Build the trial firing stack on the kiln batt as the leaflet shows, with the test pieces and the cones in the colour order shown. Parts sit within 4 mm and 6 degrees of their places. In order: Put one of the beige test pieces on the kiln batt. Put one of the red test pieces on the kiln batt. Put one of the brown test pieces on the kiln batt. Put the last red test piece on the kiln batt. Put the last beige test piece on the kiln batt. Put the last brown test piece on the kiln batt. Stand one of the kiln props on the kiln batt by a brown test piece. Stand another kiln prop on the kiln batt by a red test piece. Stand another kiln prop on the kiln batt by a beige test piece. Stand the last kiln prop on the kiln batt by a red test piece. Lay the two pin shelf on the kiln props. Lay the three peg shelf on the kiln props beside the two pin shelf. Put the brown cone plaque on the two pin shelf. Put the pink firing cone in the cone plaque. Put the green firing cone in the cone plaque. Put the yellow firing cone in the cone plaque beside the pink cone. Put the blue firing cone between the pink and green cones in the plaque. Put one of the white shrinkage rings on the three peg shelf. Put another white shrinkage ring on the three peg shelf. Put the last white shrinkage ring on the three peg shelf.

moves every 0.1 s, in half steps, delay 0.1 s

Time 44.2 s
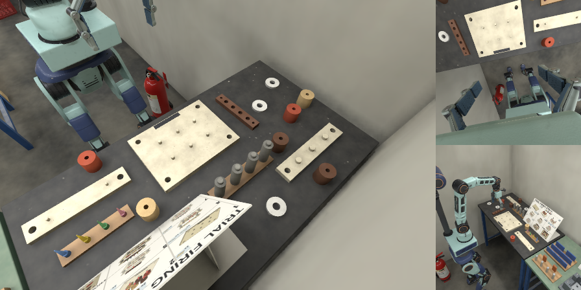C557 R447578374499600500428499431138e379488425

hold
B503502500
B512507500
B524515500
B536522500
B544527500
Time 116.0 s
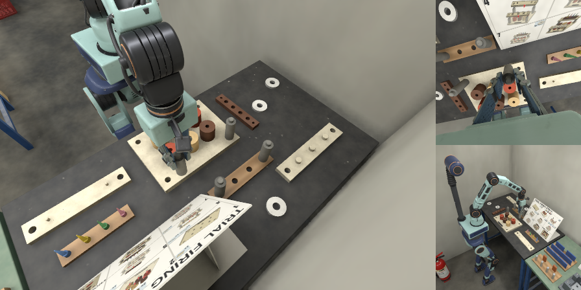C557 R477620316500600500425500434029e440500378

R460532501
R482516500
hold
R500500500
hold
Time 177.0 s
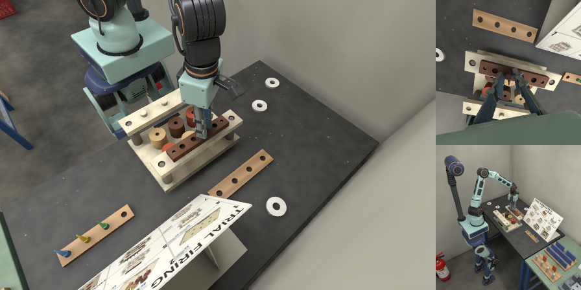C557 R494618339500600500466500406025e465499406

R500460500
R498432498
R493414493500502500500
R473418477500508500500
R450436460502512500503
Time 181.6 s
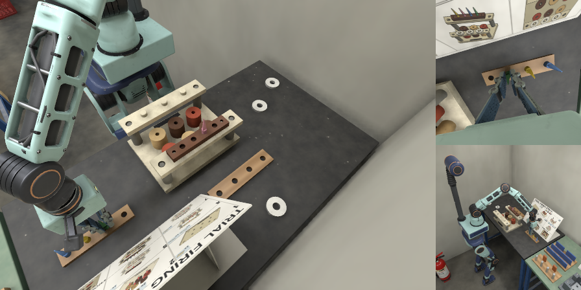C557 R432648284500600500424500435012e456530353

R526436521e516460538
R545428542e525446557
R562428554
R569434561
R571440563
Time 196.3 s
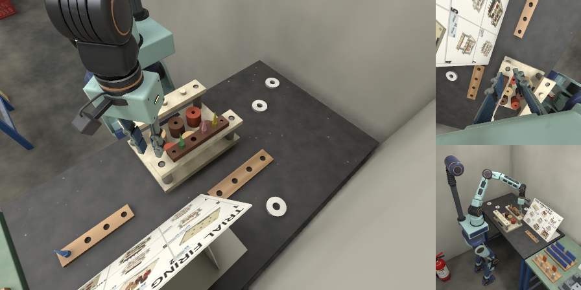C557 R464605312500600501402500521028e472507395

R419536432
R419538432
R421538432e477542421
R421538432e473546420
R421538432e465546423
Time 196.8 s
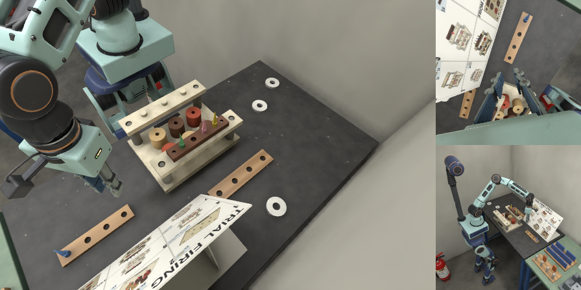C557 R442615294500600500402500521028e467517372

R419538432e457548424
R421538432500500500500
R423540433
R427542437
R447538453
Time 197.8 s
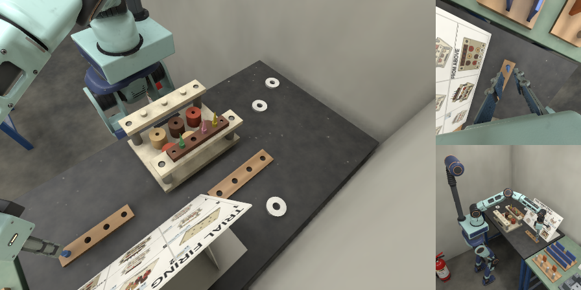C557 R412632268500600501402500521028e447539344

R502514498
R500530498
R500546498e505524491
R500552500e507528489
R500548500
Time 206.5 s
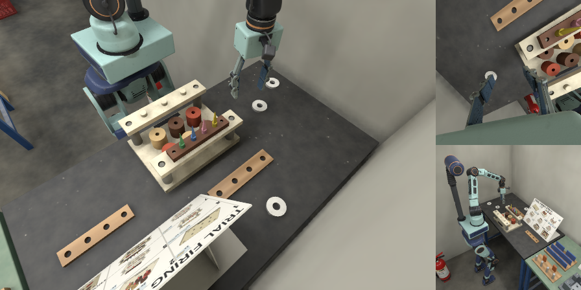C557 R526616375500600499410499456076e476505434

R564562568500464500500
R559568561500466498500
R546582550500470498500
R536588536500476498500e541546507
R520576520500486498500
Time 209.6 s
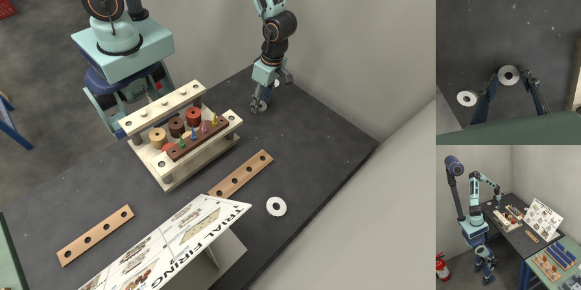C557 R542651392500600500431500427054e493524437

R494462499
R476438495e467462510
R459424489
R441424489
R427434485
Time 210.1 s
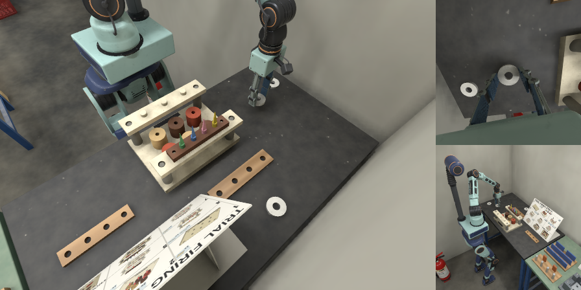C557 R537639392501600500431501427054e486516438

R416442482
R412448481500498502500
R410454481e428452492
R407456483
R406456481
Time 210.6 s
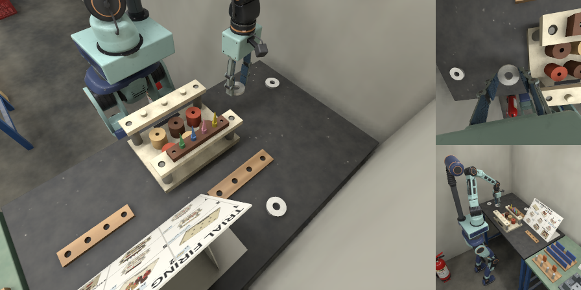C557 R515624387501600500432501427054e466500435

R408458479
R416464482
R421468485
R427478487500500504500
R431492488e379492395
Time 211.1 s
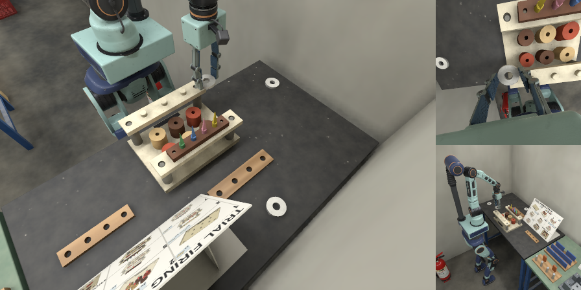C557 R492614383501600500432501426054e438488425

R435500486e394506411
R445506487e427508451
R465520492e479504487
R484524496e513498506
hold
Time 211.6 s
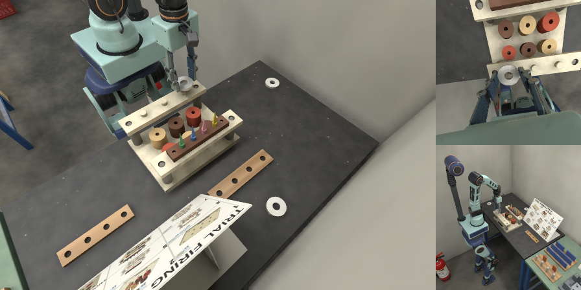C557 R477615380501600500432501426054e415488407

R498504500
hold
hold
R500500498
R498504498
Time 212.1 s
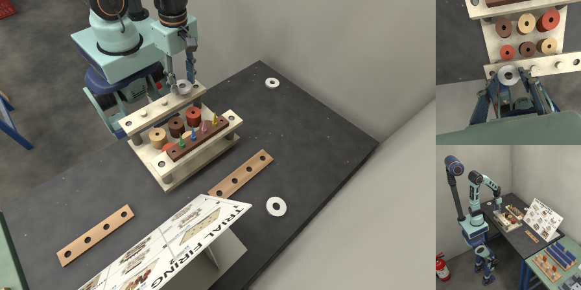C557 R476617379500600500433500426054e417488408

R498508498
R500512498
R500512500
R500510500
R500510498e515500508
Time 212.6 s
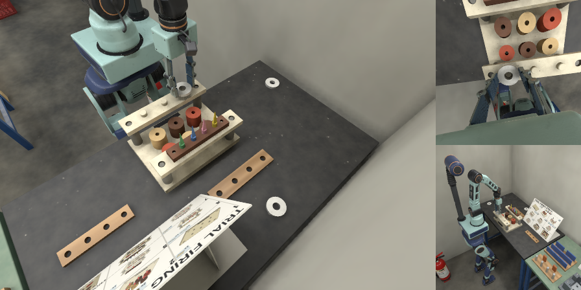C557 R476619379500600500432500426054e421488410

R500510498e512500501
R500510500e507500493
R500510500498500500500e502500486
R500510500e498502484
Re499502492
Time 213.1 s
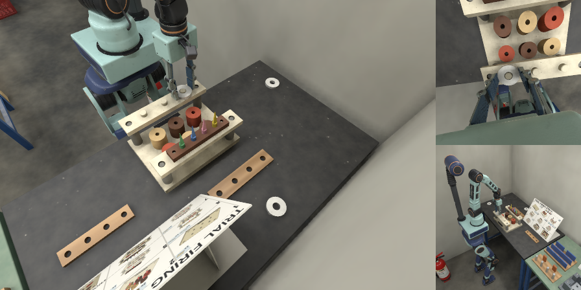C557 R476622379500600500433500426054e424488409

R500500500
hold
hold
R500500500
hold
hold
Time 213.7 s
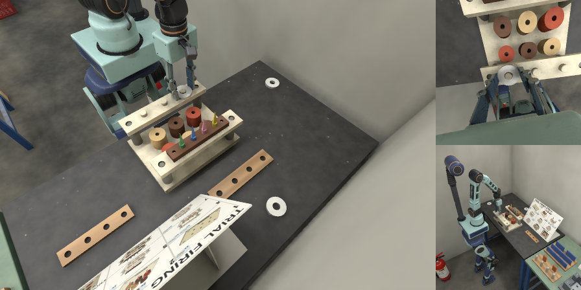C557 R476622379500600500433500426054e424488409

R500500500500500500515
R500500500500500500512
hold
hold
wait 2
R502488500e491498505
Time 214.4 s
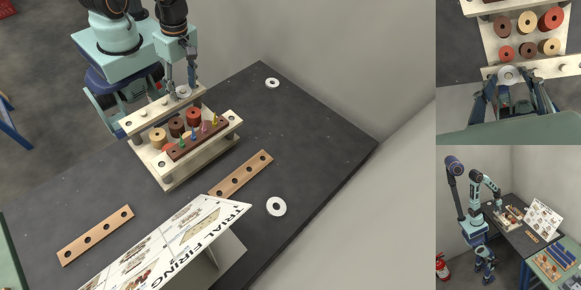C557 R476622379500600500433500426067e424488408

R502476502
R504470504
R532470518500496500500
R566472536502490500509
R581486546500486502500
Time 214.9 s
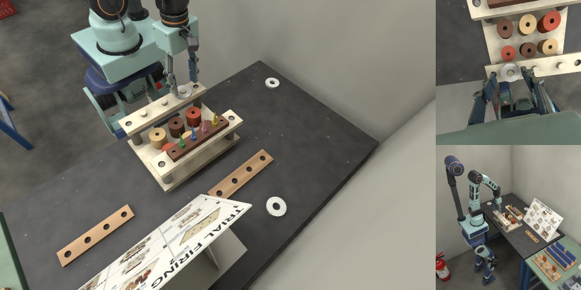C557 R478616380500600499433500426067e420488409

R576504541500484500500e610506608
R572514537500484498500
R578524539500482498500
R589530547500478498500
R596534554502476498500
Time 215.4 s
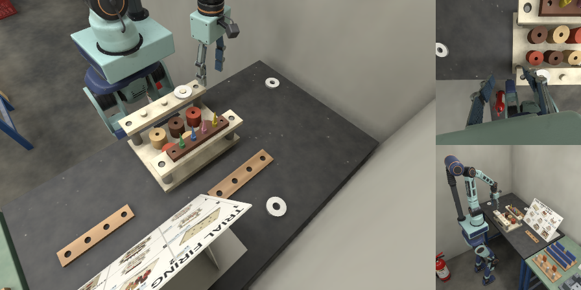C557 R499617392499600499445499417076e445490431

R597534552502478498500e582540542
R595534551500478498500
R594534553500476498500
R597534552502476498500
R597532550502476498500
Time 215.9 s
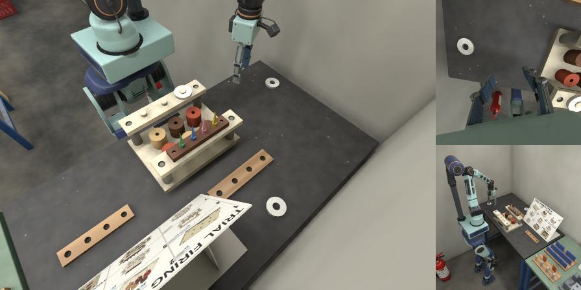C557 R525626406499600499464499407076e467502443

R597534552500476498500e560554523
R595536551500478498500e558558523
R593542549500480496500e556560517
R584546542500484496500e553560510
R561546531500490498500
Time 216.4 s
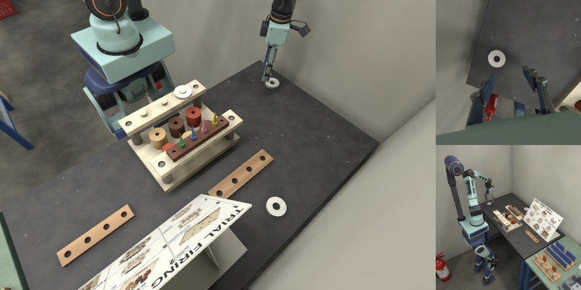C557 R550636420499600500484499401076e484517448

R536542518500494498500
R518524504
R506508499
hold
hold
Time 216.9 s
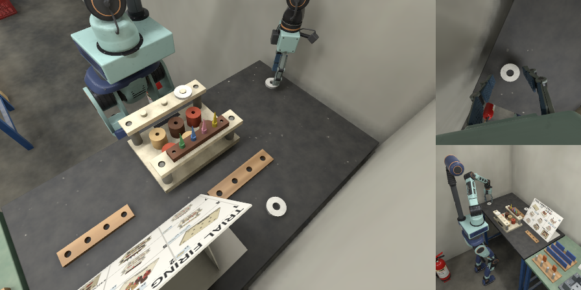C557 R560645425499600500489500401076e492526449

hold
hold
R494514497
R493528495
R495532495
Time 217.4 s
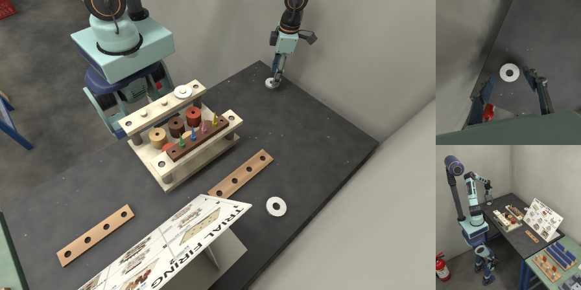C557 R559647424500600500489500401076e492526449

R498524500
R498514500
hold
hold
R500498500500500500460
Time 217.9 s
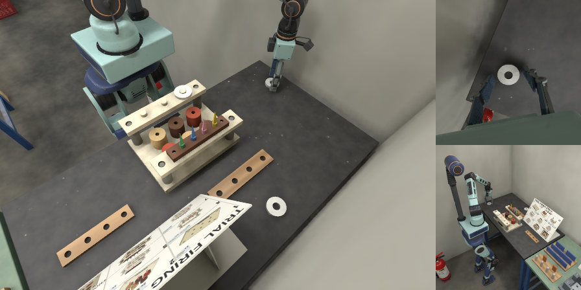C557 R558651424500600500489500401076e493528449

R500500500500500500460
R502500500500500500460
R500502500500500500460
R500500500500500500460
R500500500500500500490
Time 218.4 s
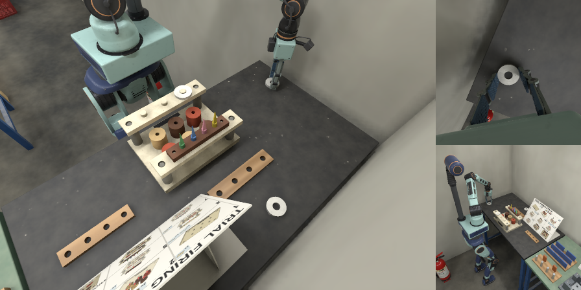C557 R558651424500600500489500401053e493528449

R500500500500502500490
R500500500500502500490
hold
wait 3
R498480498
R494458497
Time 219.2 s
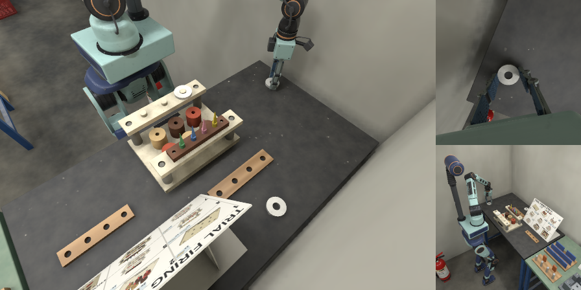C557 R558651424500600500488500401053e493528449

R479432489e468458500
R462422477e454444497
R442424465e445434487
R427438457e444436481
R415454452500498502500e442440477
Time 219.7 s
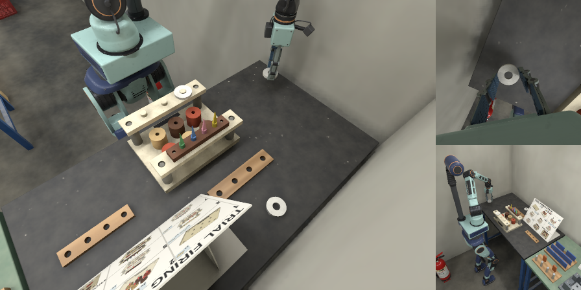C557 R550635419501600500488500401053e483516447

R410466447e443446473
R410474445e445452471
R408476445e443454469
R408478445e443460467
R406478445500498502500e438462464
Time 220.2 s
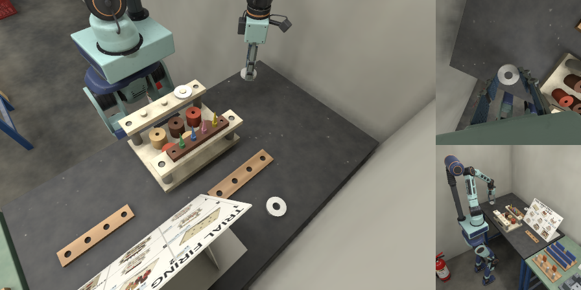C557 R527625406501600500490500401053e467501439

R408478445
R410478447
R406478445
R408478445
R408480445498498502500
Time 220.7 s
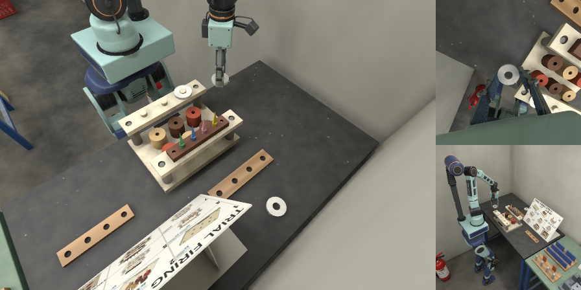C557 R502619391501600501491501400053e448491428

R408480445
R408480445
R406482445
R406490445500500504500e406504457
R410498447
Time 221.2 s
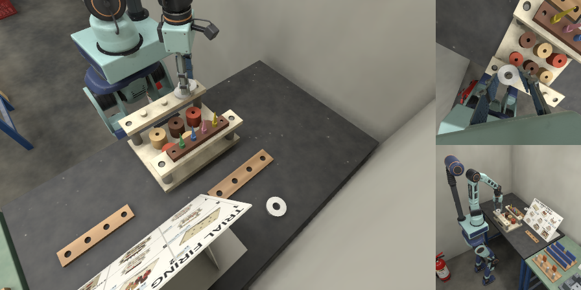C557 R477614377501600501492501400053e420487413

R436512460
R463520475
R485516488
hold
R498500498498500500500
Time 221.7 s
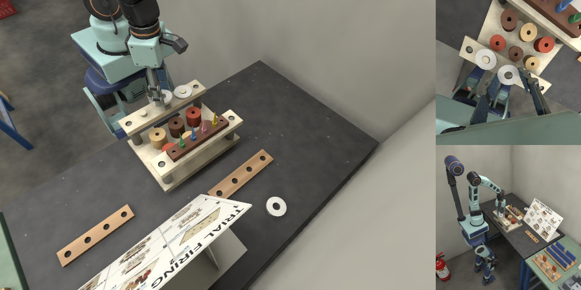C557 R462617368500600501492501400053e413488410

hold
hold
hold
R502504498
R502508500
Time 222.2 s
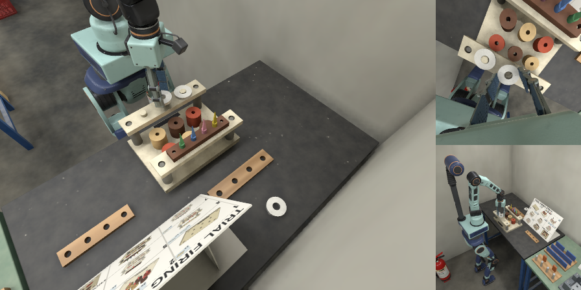C557 R462617368500600500492500400053e412488410

R504508500
R500508500
R500510500
R500510500
R500510500
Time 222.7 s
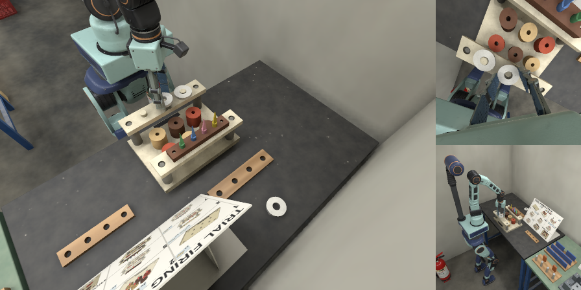C557 R462620368500600500492500400053e417487411

R500510500
R500510500
R500508500
R500504498
hold
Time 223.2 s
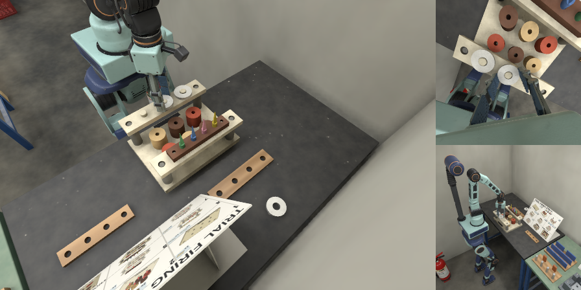C557 R462622368500600500492500400053e426487414

hold
hold
R500500500500500500514
hold
hold
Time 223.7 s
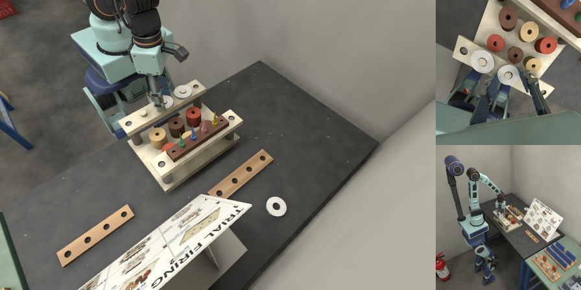C557 R463622368500600500492500400053e428487416

hold
hold
hold
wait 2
R502482504502500500500
R504458500
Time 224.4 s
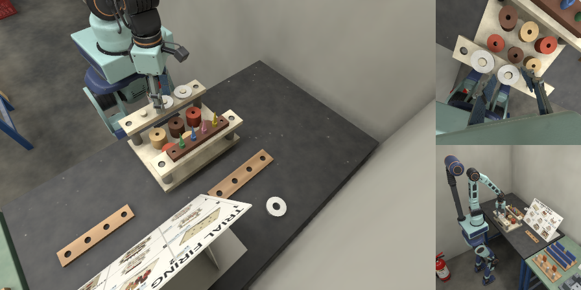C557 R462622368500600501492501400067e428487416

R510428485
R525414477500502500509
R549420461
R560442451
R560468455
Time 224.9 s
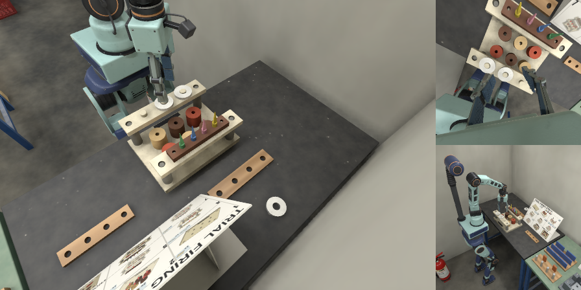C557 R470603361501600501491501400076e410488409

R549484463
R540492466496500500500
R538496464e607520529
R548500455
R567504443500500500500
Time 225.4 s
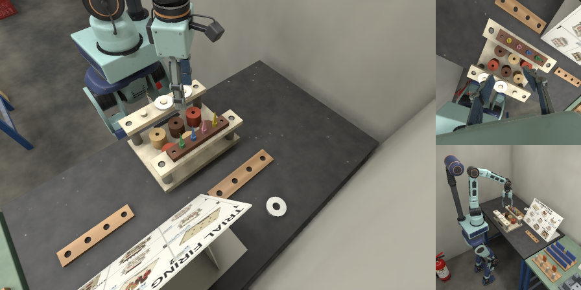C557 R482599351500600500491500400076e444489421

R580508433
R585510427
R585508429
R585506429498502498500e575558448
R585506429e567562445
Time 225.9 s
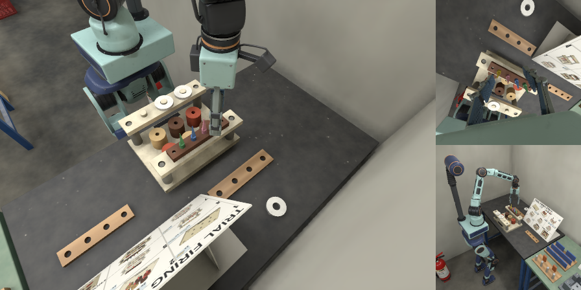C557 R504601333499600501490501400076e472502411

R585506427e558566438
R583506429
R583508429498502498500
R585516429
R583528431
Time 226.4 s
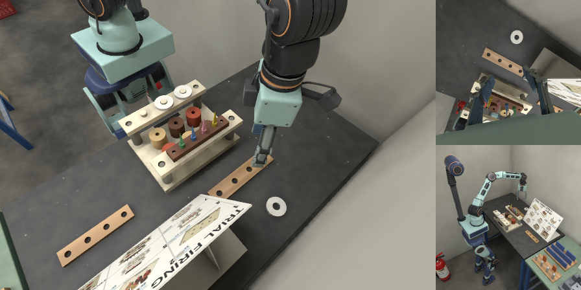C557 R527603314499600501489501401076e487521393

R574544438
R565564447498502498500
R551584460
R536598472
R522604482
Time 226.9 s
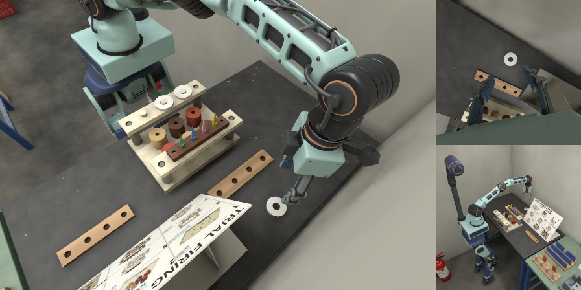C557 R543620300499600501488501401076e490549370

R511604491
R504590496e519536510
R502566498e515528510
R502540498e505512505
Re502502502
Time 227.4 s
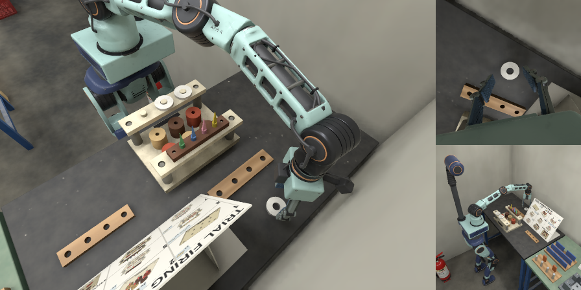C557 R545644298500600500487500401076e493564367

R500502500
hold
R500500500500502500500
hold
hold
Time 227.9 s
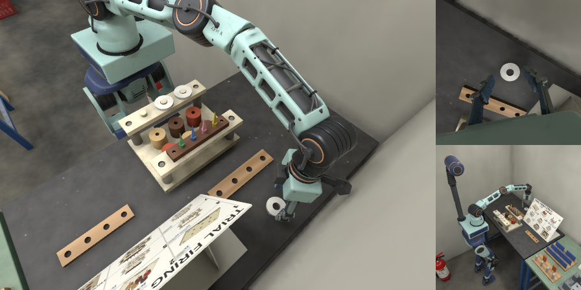C557 R545645298500600500487500401076e493564367

R498514496
R495528493
R495532495
R500522500
R502510500
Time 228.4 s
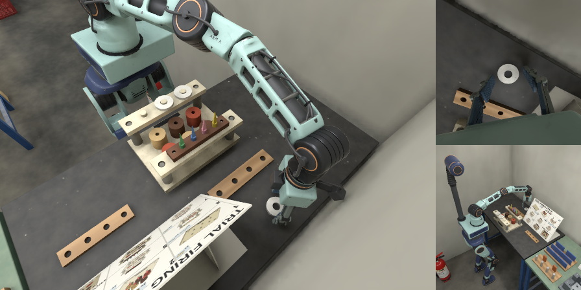C557 R544650297500600500487500401076e492566366

R500504500
hold
R502500502500500500460
R502500500500500500460
R500500500500500500460
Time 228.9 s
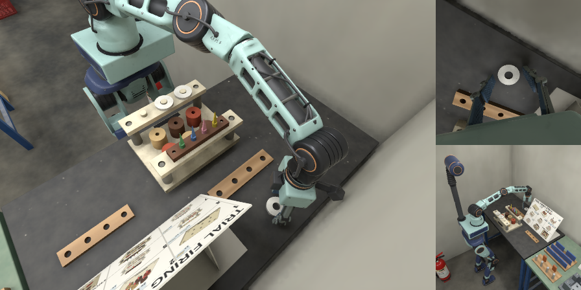C557 R545651297500600500487500401071e492567366

R498500500500500500460
R500500500500500500460
R500500500500500500490
R500500500500500500490
R500500500500500500490
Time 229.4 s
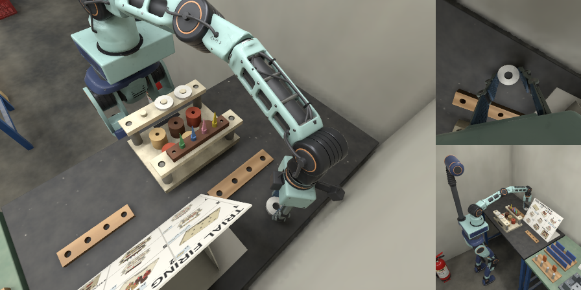C557 R545651297500600500487500401054e492567366

hold
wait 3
R500482500
R500458500
R500426500
R500406500
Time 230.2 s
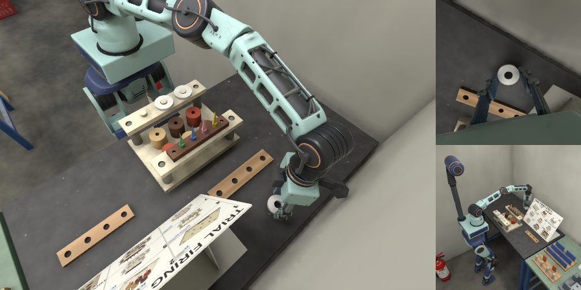C557 R545645297500600500487500401054e492565367

R496394502
R489394507500498500500
R476398515
R465404524e503418545
R448418532
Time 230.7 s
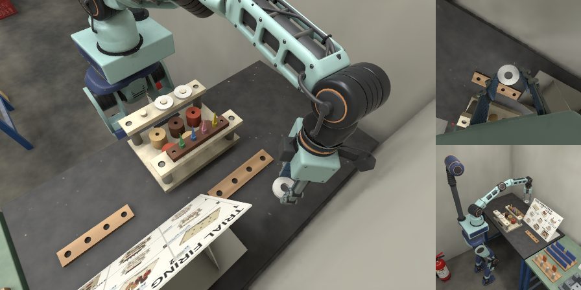C557 R541617299501600500488500401054e490549370

R433434540500498502500
R420452547
R413466552
R411480556e471424571
R411486556e468434565
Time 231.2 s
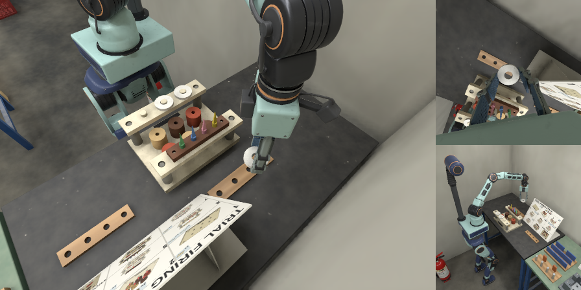C557 R521603312502600500489500401054e486523389

R409488556502498504500e459438558
R409488556e451440553
R409490556e446444550
R409488556e438446549
R409488554500498502500e430448544
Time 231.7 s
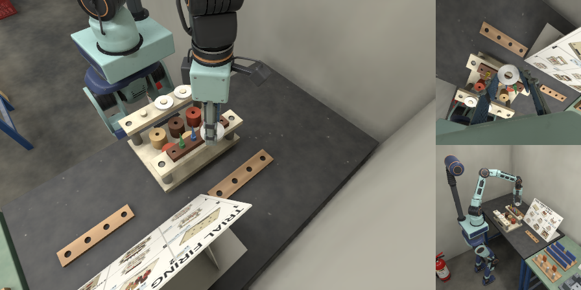C557 R497601328501600500490500401054e474505406

R409488554e421450541
R409486554e409454538
R411488554e396458532
R431492542
R452496529
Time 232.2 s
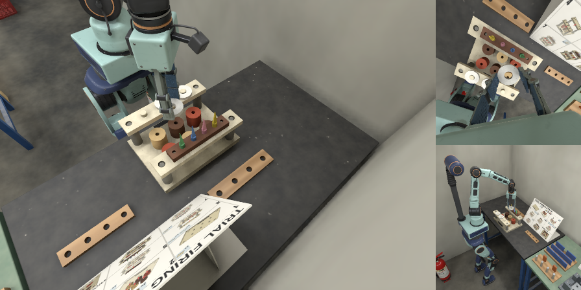C557 R473598343501600500491500400054e449491417

R463498522
R461500524502500502500
R450508528e342498453
R435524539e341512461
R429540542
